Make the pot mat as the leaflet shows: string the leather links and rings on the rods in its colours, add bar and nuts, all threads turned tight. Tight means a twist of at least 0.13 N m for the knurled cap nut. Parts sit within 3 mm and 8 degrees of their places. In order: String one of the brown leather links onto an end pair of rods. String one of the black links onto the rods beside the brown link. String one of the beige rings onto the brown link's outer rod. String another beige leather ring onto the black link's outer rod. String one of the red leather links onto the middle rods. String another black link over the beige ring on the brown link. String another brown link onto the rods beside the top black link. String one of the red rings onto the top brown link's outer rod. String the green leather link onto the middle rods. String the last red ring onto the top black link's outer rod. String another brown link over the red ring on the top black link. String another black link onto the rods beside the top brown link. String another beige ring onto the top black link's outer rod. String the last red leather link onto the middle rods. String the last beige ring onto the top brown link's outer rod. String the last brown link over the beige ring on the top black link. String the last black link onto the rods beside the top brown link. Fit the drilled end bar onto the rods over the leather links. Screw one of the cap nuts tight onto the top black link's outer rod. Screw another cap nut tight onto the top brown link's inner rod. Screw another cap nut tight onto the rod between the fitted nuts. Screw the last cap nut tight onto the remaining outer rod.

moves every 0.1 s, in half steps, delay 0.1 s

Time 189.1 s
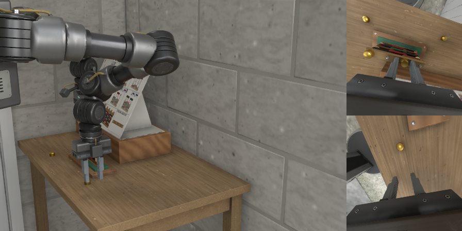C515 R438633557500600500584500554034e490534546 L422610619500600500440500580030e368518636

hold
L498500500500548500479
L500500500500596500500e505470495
L500500500500622500500
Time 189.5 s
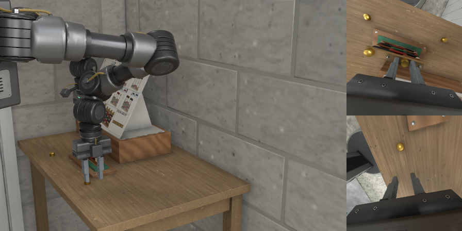C515 R438633557500600500584500554034e490534546 L422610619500600500455500589030e368516635

L500500500500622500500
L500500498500622500500e508464487
L500500500500620500500
L500500500502622500500e506478491
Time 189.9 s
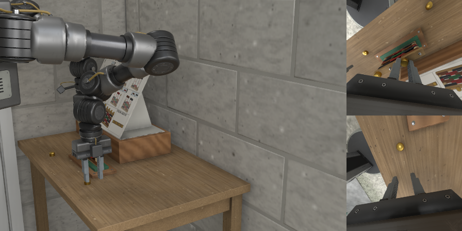C515 R437633557500600500584500554034e490534546 L422610619500600500538500592020e370509633

L500500500502622500500e505490493
L500500500500620500500e503496496
L500500500500622500500e500502500
L500500500500622500500e500502500
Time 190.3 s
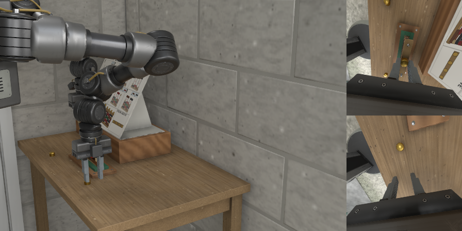C515 R438633557500600500584500554034e490534546 L422610619500600500595500532020e370508632

L500500500500622500500e500498500
L500500500500622500500e500498500
L500500500500622500500e497502504
L500500500500622500500e500500500
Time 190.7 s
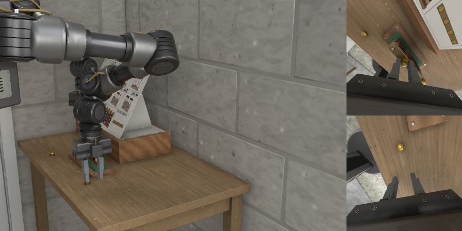C515 R438633557500600500584500554034e490534546 L422610619500600500586500449020e370508632

L500500500500622500500e500500500
L500500498500622500500e500500500
L500500498500622500500e500500500
L500500498500622500500e503496496
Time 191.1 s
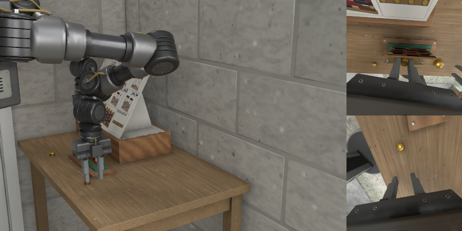C515 R437633557500600500584500554034e490534546 L421610619500600500517500402020e370508632

L500500498500618500500e500502500
L500500498500594500500
L502500498500564500500e500500500
L502500498500548500500e500506502
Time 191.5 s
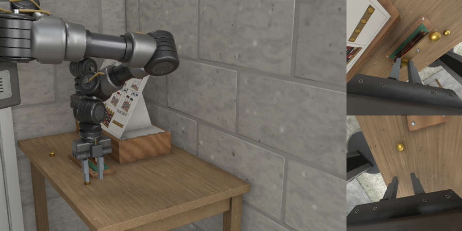C515 R437633557500600500584500554034e490534546 L421610620500600500448500415020e370508632

L500500498500542500500
L500500498500532500500
L500500498500522500500
L500500498500516500500
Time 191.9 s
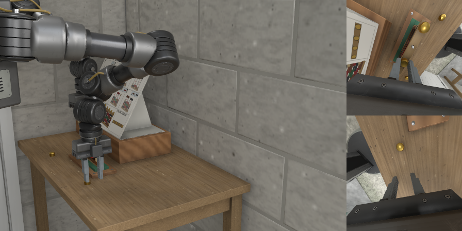C515 R438633557500600500584500554034e490534546 L422610619500600501427500431020e371508632

L500500500500516500500
L500500500500516500500
L500500500500514500500
L500500500500514500500e497504504
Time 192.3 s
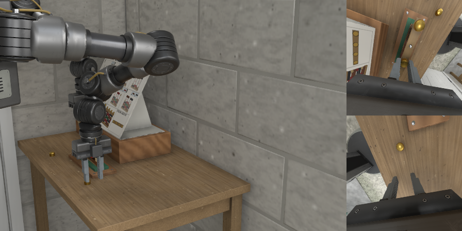C515 R438633557500600500584500554034e490534546 L422610619500600500420500440020e371507631

L500500500500516500500
L500500500500516500500e497510506
L500500500500514500500
L500500500500514500500
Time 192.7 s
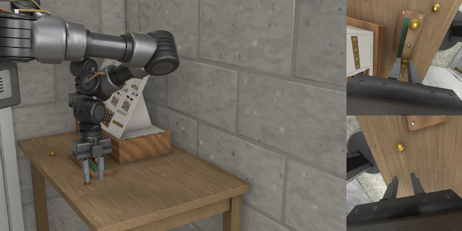C515 R438633557500600500584500554034e490534546 L422610619500600501414500448019e370508632

L498500500500516500500
L498500500500516500500
L500500500500516500500
L500500500500516500500
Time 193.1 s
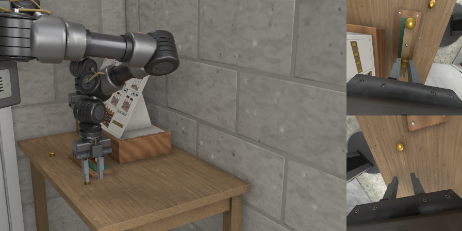C515 R438633557500600500584500554034e490534546 L422610619500600500410500457019e371508632

L500500500500516500500
L500500500500514500500
L500500500500514500500
L500500500500516500500e497506504
